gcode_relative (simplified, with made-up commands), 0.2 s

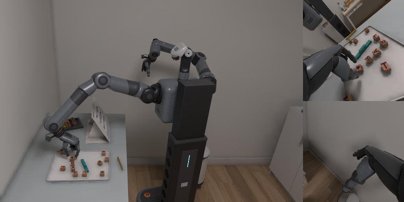R 498 85 331, 0 0 -100, 100 0 0, 96, tips 17 -13 122, 29 106 123, 6 107 125, -18 107 121. L -29 669 47, 0 0 -100, 16 99 -1, 16, tips 17 -24 124, 26 -69 125, 6 -44 75, -13 -40 67. Base. Camera -1256 693 959, 85 -32 -42, -32 -94 8

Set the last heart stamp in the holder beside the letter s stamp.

T2 G91 G1 X-2.1 Y-1.0 Z-10.6 A0.0 B0.0 C0.0 S11.4
T2 M100 (thumb) 0.0 -4.1 0.0
T2 M100 (index) 0.0 5.1 0.0
